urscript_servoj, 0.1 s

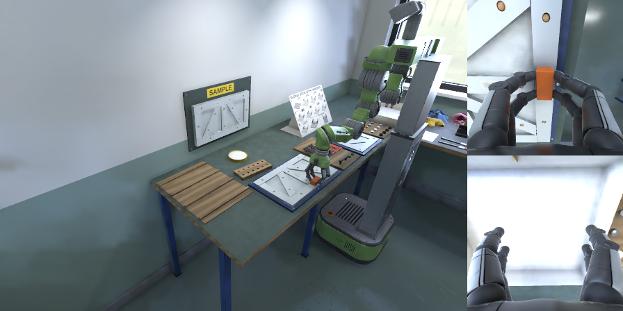R joints 80 -19 88 45 116 152 -54, 149 -601 129, 0 0 -100, 0 100 0, 126, tips 18 -74 147, 18 74 147, -18 74 147, -18 -74 147. L joints 89 -13 63 60 126 140 35, 83 612 46, -1 1 -100, -100 2 1, 21, tips 19 18 145, 18 -19 145, -18 -19 145, -18 18 146. Torso joints 688. Base. Camera -385 1633 809, 62 -59 -51, -69 -72 0
servoj([1.4015, -0.3248, 1.5274, 0.7934, 2.0302, 2.6555, -0.9415]) # right
rq_move(0) # right
set_thumb([0.018, -0.074, 0.147]) # right
set_index([0.018, 0.074, 0.147]) # right
set_middle([-0.018, 0.074, 0.147]) # right
set_ring([-0.018, -0.074, 0.147]) # right
servoj([1.5613, -0.2344, 1.0962, 1.0516, 2.1934, 2.4448, 0.6189]) # left
rq_move(213) # left
set_thumb([0.019, 0.018, 0.145]) # left
set_index([0.018, -0.019, 0.145]) # left
set_middle([-0.018, -0.019, 0.145]) # left
set_ring([-0.018, 0.018, 0.146]) # left
set_torso([0.688])
set_base([0.000, 0.000, 0.0000])

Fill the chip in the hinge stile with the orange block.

servoj([1.4011, -0.3293, 1.5328, 0.7938, 2.0280, 2.6580, -0.9432]) # right
servoj([1.5624, -0.2017, 1.0704, 1.0309, 2.2022, 2.4344, 0.6271]) # left
rq_move(243) # left
set_thumb([0.018, -0.005, 0.134]) # left
set_index([0.018, 0.016, 0.127]) # left
set_middle([-0.019, 0.015, 0.126]) # left
set_ring([-0.019, -0.017, 0.128]) # left
